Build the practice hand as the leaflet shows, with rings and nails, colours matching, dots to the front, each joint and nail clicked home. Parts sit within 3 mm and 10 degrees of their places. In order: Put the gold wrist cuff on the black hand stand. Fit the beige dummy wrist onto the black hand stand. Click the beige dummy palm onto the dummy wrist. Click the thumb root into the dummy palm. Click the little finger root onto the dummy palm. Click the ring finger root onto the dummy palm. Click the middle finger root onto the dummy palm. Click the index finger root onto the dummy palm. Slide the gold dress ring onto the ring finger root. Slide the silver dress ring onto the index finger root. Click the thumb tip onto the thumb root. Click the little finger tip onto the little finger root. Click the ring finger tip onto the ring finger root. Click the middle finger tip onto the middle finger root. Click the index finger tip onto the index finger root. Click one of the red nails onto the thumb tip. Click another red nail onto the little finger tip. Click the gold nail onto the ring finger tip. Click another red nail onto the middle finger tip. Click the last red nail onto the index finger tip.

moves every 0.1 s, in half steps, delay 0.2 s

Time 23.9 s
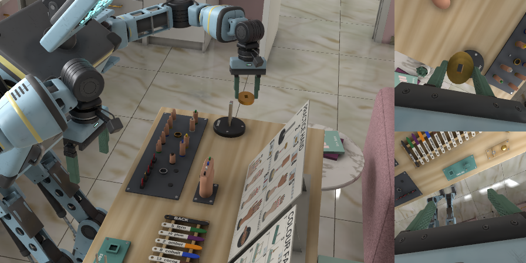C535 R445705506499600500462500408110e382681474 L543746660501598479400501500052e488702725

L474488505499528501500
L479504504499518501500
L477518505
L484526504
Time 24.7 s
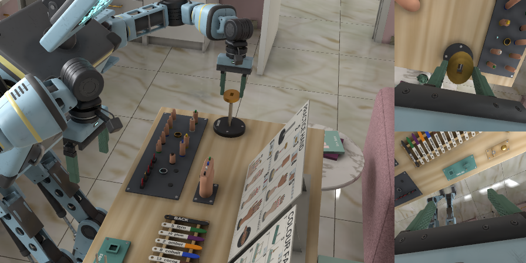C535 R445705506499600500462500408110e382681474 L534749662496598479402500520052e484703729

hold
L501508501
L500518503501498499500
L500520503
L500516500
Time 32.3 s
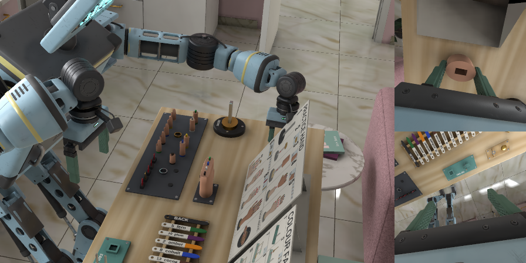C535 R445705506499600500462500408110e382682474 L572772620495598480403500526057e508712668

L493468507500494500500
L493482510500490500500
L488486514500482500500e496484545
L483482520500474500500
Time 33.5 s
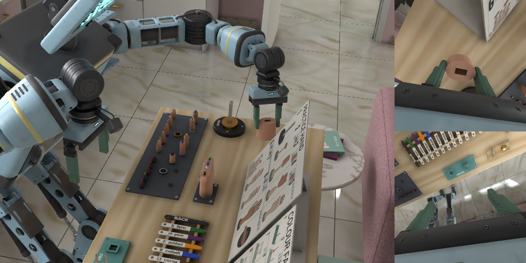C535 R445705506499600500462500408110e383682474 L560756633506598480404500472057e503704700

L470474532500466500500
L471474531500466500500
L471476533501464501500
L471474533501464501500
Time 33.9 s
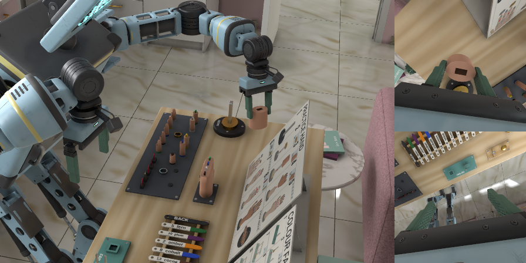C535 R445705506499600500462500408110e382681474 L553751640512598482415500447057e498700710

L473474535500464500500
L473474535500464500500
L471474533500466500500
L471476533501466501500
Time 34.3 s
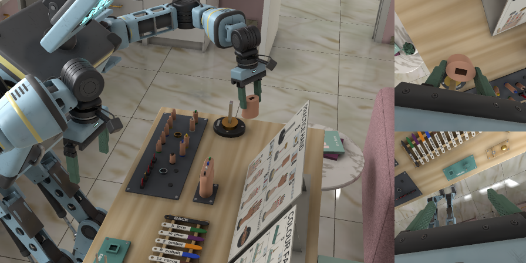C535 R445705506499600500462500408110e382681474 L547745648516598486433500426057e493699717

L471474533500464503500
L473474532499464501500
L473476532500466500500
L474480528500468500500
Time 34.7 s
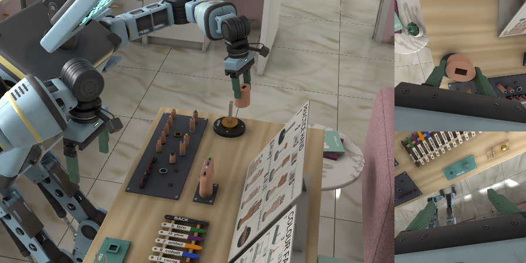C535 R445705506499600500462500408110e382681474 L541739655519598490455499411057e488698724

L481486521501468501500
L487494515501472501500e491490506
L488506514500484500500
L486518517500494500500
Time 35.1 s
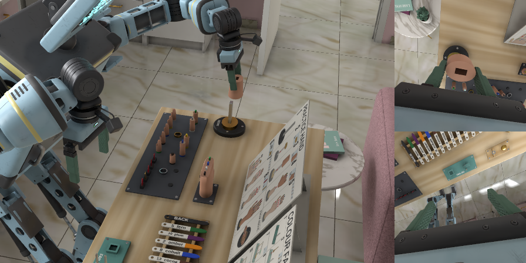C535 R445706506499600500462500408110e383682474 L536736660520598495477500403057e485697727

L489526511
L496530504
L500520500
hold
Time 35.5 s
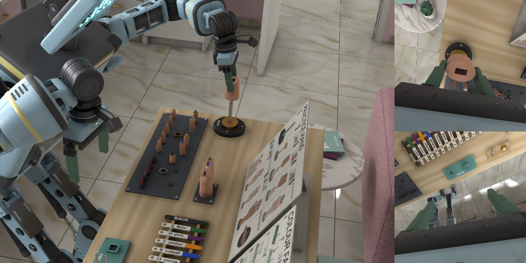C535 R445705506499600500462500408110e383682474 L534741663520598496480500402057e483699729

hold
hold
L500506500
L500514500499500499500
L499516499
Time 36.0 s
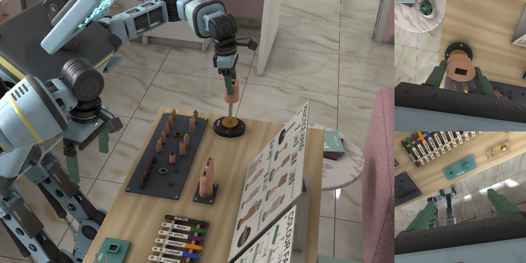C535 R445705506499600500462500408110e383682474 L534743662520598496480500402057e483699730

L500514500
L500512500
L500510500
L500506500
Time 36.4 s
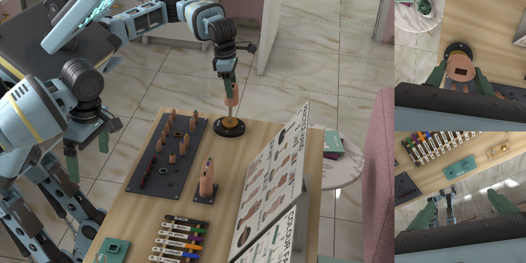C535 R445705506499600500462500408110e383682474 L534746662521598495480499402057e482700730

hold
hold
L500520500
L500540500
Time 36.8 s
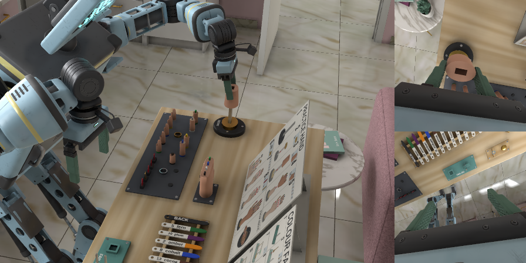C535 R445705506499600500462500408110e383682474 L534747662521598495480499402057e482700730

L501554499
L501556499
L500550500
L500544500
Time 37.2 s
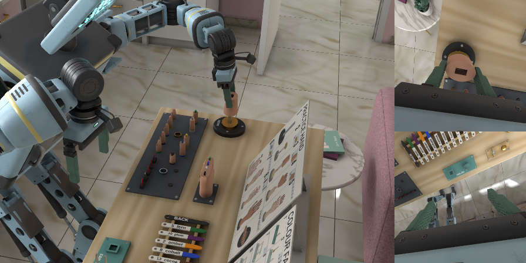C535 R445705506499600500462500408110e383682474 L534757662521598495480500402057e482703730

L501532499
L501518499
L501508501
hold
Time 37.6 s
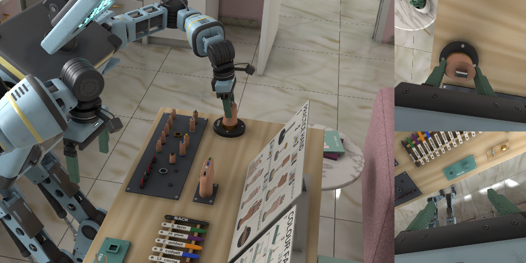C535 R445705506499600500462500408110e383682474 L534765662521598495480499402057e483705730

hold
L501502499500498500518
hold
hold
L500500500
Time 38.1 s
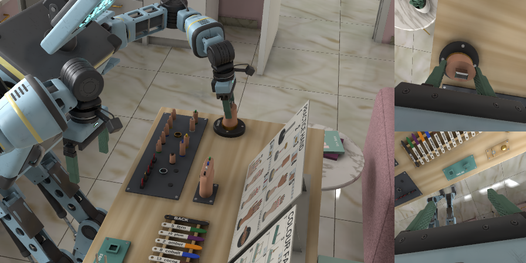C535 R445705506499600500462500408110e383682474 L534765662521598495481500402065e483705730

hold
hold
R500496500e504500499 L500494500e499496501
R500484500e513504496 L500482500e496496501
R499470501499500499500e511492497 L500468500500500497500e496494501
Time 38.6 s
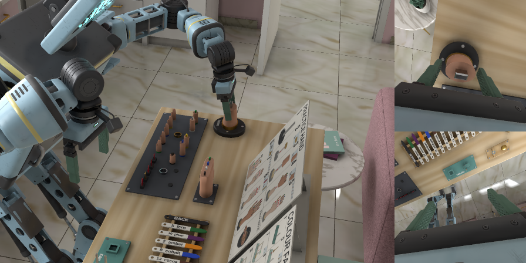C535 R445705506499600500462500408110e383682474 L534765662521598495481499402075e483705730

R500458500e504472501 L501458499e496486501
R497444500e503458506 L500444500e496482499
R499448501e499456504 L501448501e496478499
R499454501499500499500e496458504 L501456501500500500500e496474499
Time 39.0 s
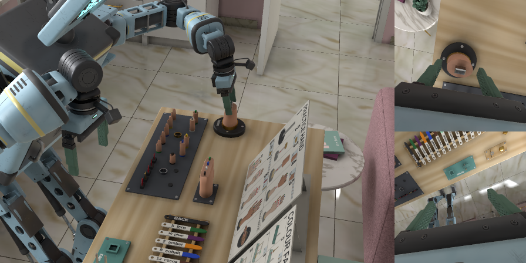C535 R445697506500600499461499408110e385677474 L535756662522597495480500402075e482702730

R500460500e496462504 L501460499e496472499
R500466500e496466504 L500464497499500499500e494474497
R500462500e496462504 L500462500e494472497
R500462500e494462506 L500464500e493472496
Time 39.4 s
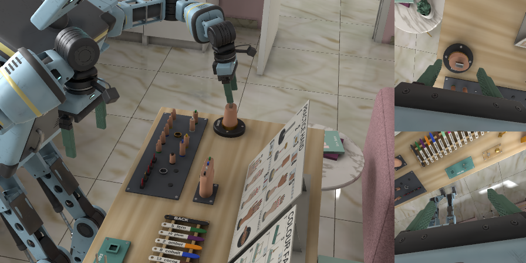C535 R445687506501600499461499408110e384668475 L535746662523597495480499402075e481696730

R500462500e494462506 L500462500e492472494
R500460500e493458507 L500460500e490472493
R501468499501500501500e493462510 L499470501501500501500e490476490
R503484497e491468508 L497486500e490486490
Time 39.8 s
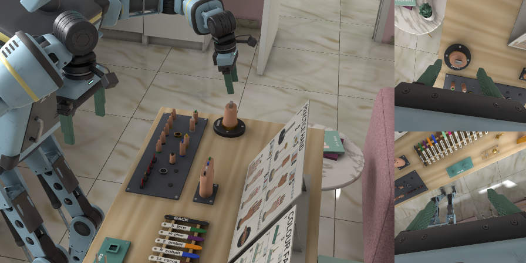C535 R445678506501600499462499408110e383659477 L535737662523597494480499402075e479690728

R504502499501500501500 L499504501501500504500e494506491
R504508499 L499510501e497514494
hold
R499492501500500500500 L501492499
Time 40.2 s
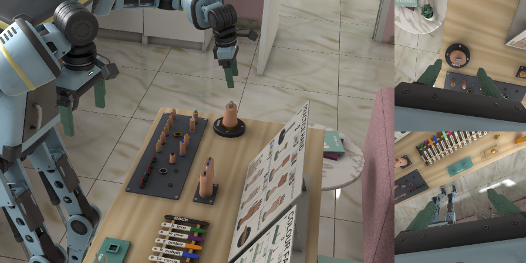C535 R445676506499600500462500408110e382655478 L534736662520598496481500402075e478690726

hold
L500496497
L497500483501508499500
L492504466503518500500
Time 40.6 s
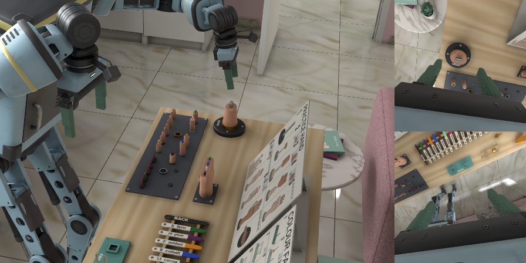C535 R445676506499600500462500408110e382654478 L534736662521598495481500402075e478690726

L487506449503528503500
L484508435503534503500
L484510429504536501500
L484510429506538503500
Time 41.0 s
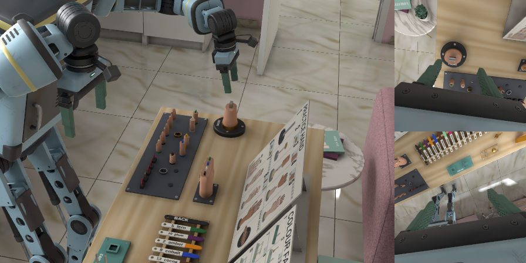C535 R445676506499600500462500408110e382654478 L532737654519598494465501406075e482693720

L484508429506538503500
R500500500 L483508428504536501480
L483510428504536501500
L483510430504536504500
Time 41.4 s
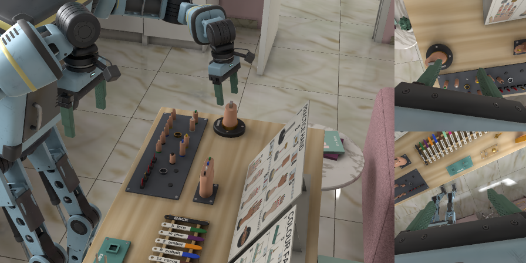C535 R445676506499600500462500408110e382654478 L529739638515599493440504420075e487696708

L483510430504536504500e522502442
L483510428504538501500
L481510429504538501500
L483508430506536503500
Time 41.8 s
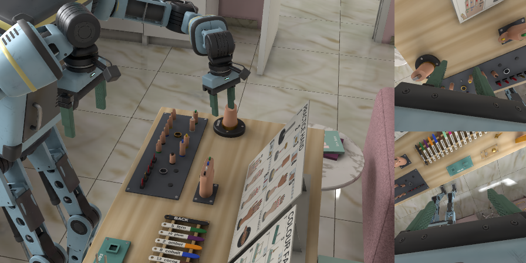C535 R445676506499600500462500408110e382655478 L525742622510599493420504440055e492697695

L483510430504536504500
L483510430503536503500
L486510430504536501500
L484510429506538503500
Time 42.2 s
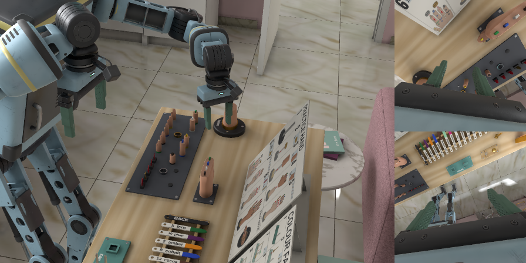C535 R445676506499600500462500408110e382654478 L521744606506600495406504465055e494698680

L483510430506536503500
L483510430504536501500
L483510430503538503500
L484510435503536503500
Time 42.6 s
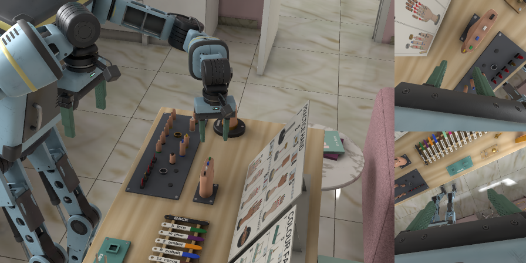C535 R445676506499600500462500408110e382654478 L517746591503600498400503493055e494698664

L487508446503528500500e490486440
L491504462503520500500e492488457
L496500479
hold
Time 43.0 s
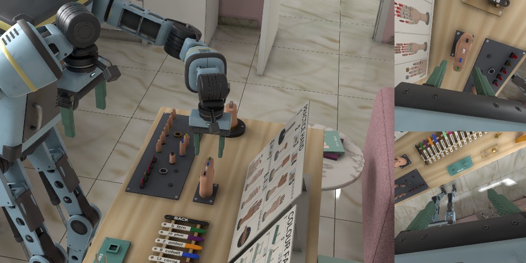C535 R445676506499600500462500408110e382654478 L514748578501600500401501517055e492695651

L501498499
hold
L500504500
L500520500
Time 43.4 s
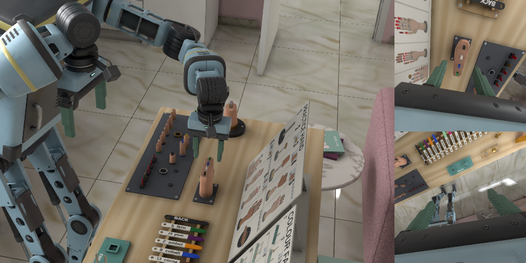C535 R445676506499600500462500408110e382654478 L514749576501600500402501520055e492696650

L501540499
L499552499499500501500
L499556499
L500546500
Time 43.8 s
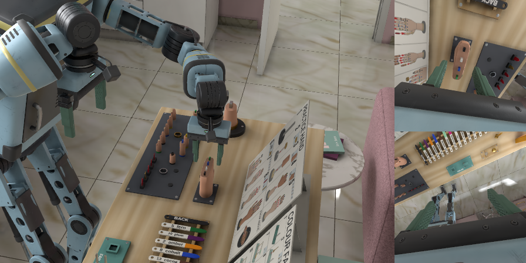C535 R445676506499600500462500408110e382655478 L514755576500600500402500520055e490699649

L500530500
L500516500
hold
hold
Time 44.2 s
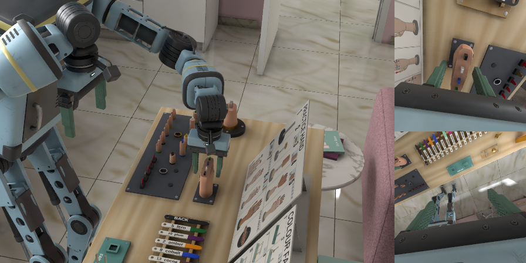C535 R445676506499600500462500408110e382654478 L514763576500600500402500520055e489703649

L500498500499500499460
L500500500500500500460
L500500500500500500460
L500500500500500500464
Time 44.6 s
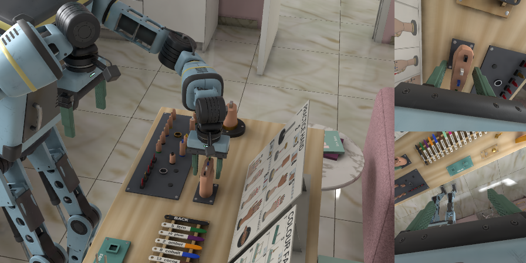C535 R445676506499600500462500408110e382654478 L514764576501600499402501520044e489703649

hold
hold
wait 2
L500486500
L500474500
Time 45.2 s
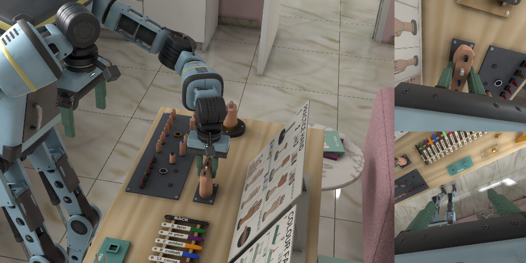C535 R445676506499600500462500408110e382655478 L514764576500600499402500520029e489703649

L501466499
L500464503
L504452518
L511444540e522472543
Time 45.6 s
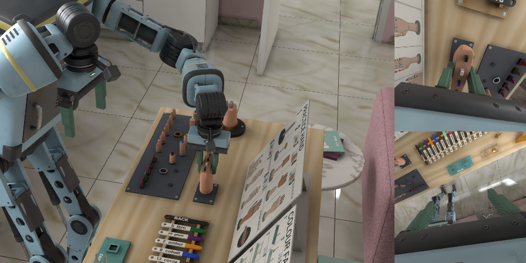C535 R445676506499600500462500408110e382654478 L514758576500600499402501520029e490700650

L516452568
L520468589
L522476598
L524476597
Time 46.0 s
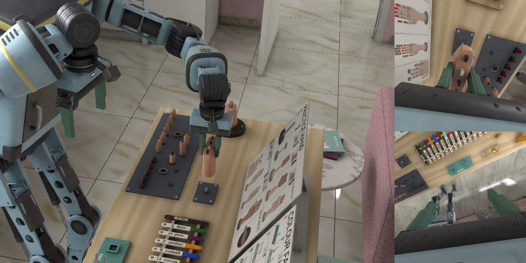C535 R445676506499600500462500408110e382655478 L516748587501600499402501520029e495696664

L524476597
L524478599
L524476599e494480586
L522476598e490476582
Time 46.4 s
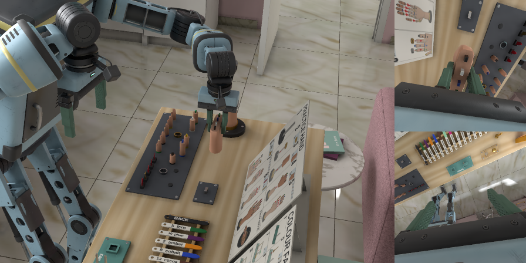C535 R445676506499600500462500408110e382655478 L522743608501600499402501520029e495695684

L523476595
L523478595
L524478599
L524476597
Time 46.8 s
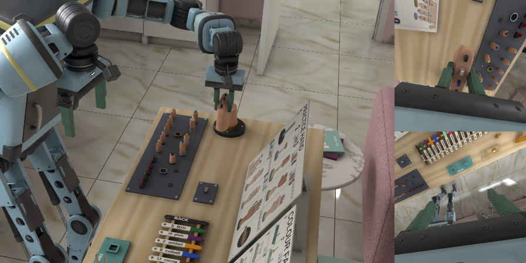C535 R445676506499600500462500408110e382654478 L527738630501600499402501520029e492690701

L524476597
L521478594
L517486578
L515496558
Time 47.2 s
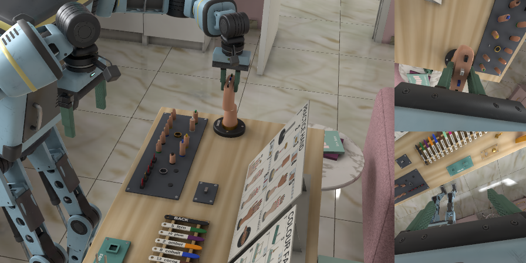C535 R445676506499600500462500408110e382654478 L532733652500600499402500520029e486687715

L508514531
L503524509
L500518500
hold
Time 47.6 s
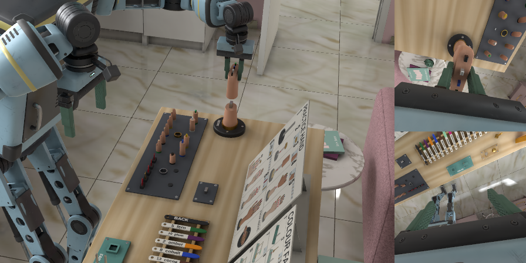C535 R445676506499600500462500408110e382654478 L534733662500600499402500520029e483687720

hold
L501508501
L501518501e501498499
L500520500501500501500
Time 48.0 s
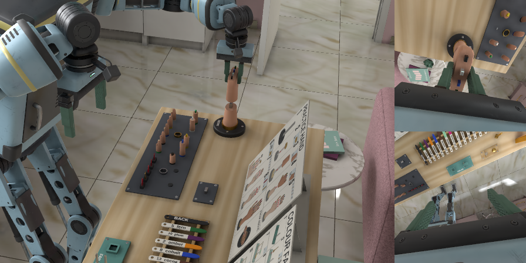C535 R445676506499600500462500408110e382654478 L534735662500600500402500520029e483687720

L500514500
L500514500
L501512499
hold
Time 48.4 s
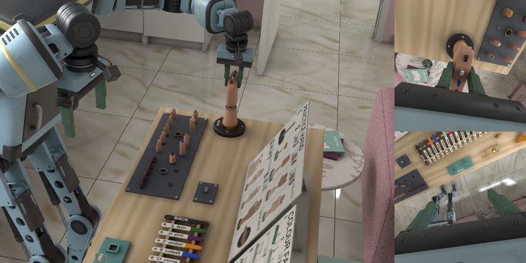C535 R445676506499600500462500408110e382654478 L534739662500600500402500520029e483687720

hold
hold
L500512500
L500524500
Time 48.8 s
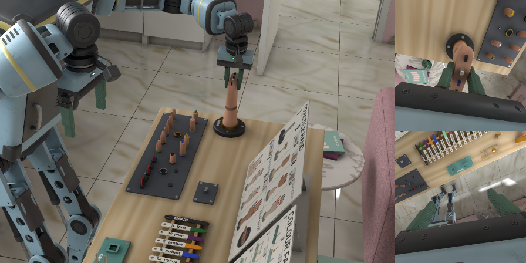C535 R445676506499600500462500408110e382654478 L534740662499600500402499520029e483688719

L501530501
L501528499
L501530499
hold
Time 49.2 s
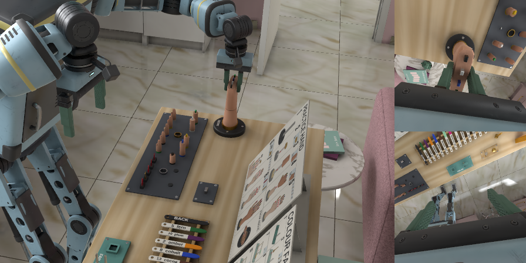C535 R445676506499600500462500408110e382654478 L534743662500600500402500520029e483689719

hold
hold
L503512500
L503498500
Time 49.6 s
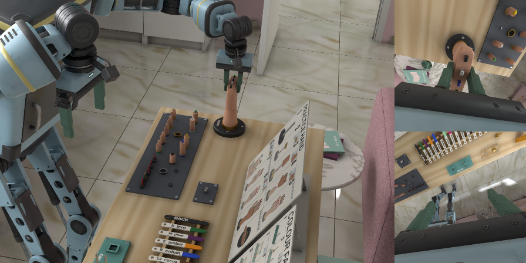C535 R445676506499600500462500408110e382655478 L534743662500600500402500520029e483689719

L503494500
hold
hold
hold
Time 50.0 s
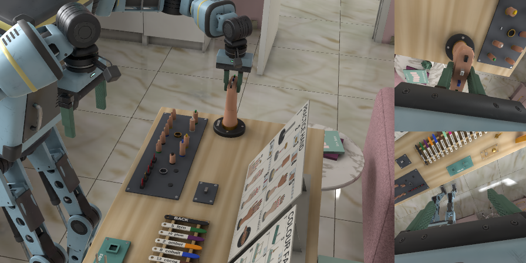C535 R445676506499600500462500408110e382655478 L534743662500600500402500520029e483689720

L503494500500500500517
hold
hold
hold
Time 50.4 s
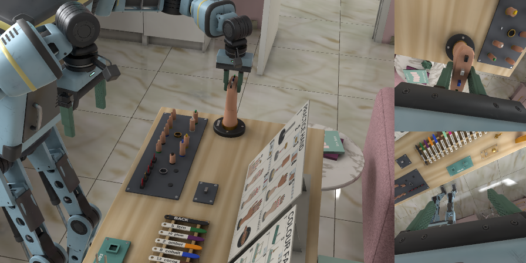C535 R445675506499600500462500408110e382654478 L535742662500600500402500519046e483689720

hold
hold
L500476500
L499450499
L496428496
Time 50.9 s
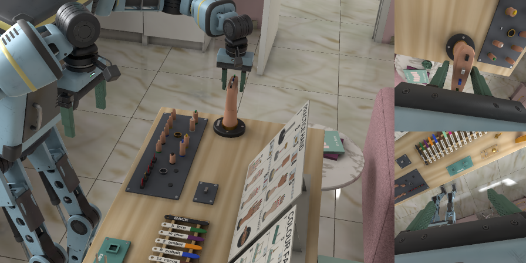C535 R445676506499600500462500408110e382654478 L534742662500600500402500520046e483688720

L489422491
L473440481
L458474468500502500489
L447512457e503502497
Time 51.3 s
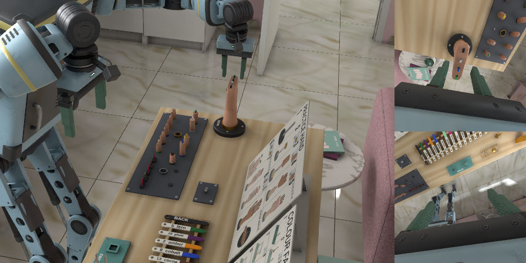C535 R445676506499600500462500408110e382654478 L533726661500600500402500519046e484684719

L440542452
L439556451
L439558451
L437560452
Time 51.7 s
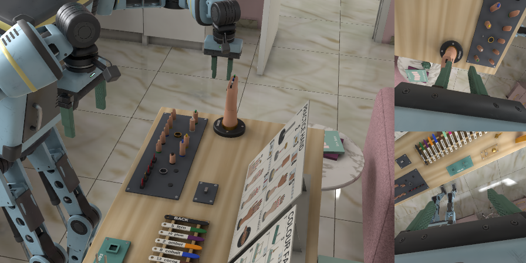C535 R445676506499600500462500408110e382655478 L521730651501600500402500520035e485687718

L440560452
L443560452
L446562458
L457566467
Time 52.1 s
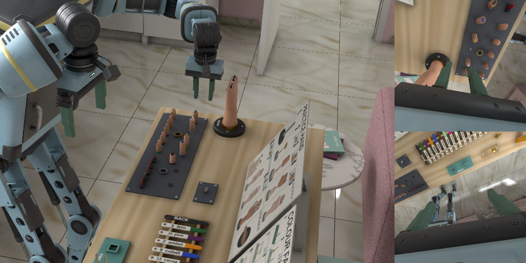C535 R445676506499600500462500408110e382655478 L507743641500600500402500520035e486694714

L471568475
L483564486
L493552496
L497530500
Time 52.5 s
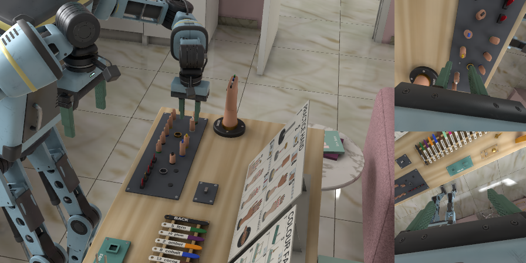C535 R445676506499600500462500408110e382655478 L499758634500600500402500520035e485701709

hold
hold
L499518499500498500500e500500497
L499536499500496500500
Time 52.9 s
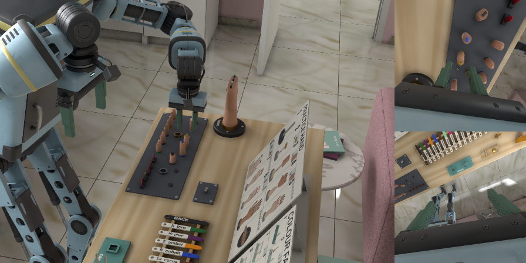C535 R445676506499600500462500408110e382655478 L498763634500600500402500520035e485703709

L501544499500496500500
L500546500
L500536500
L500524500
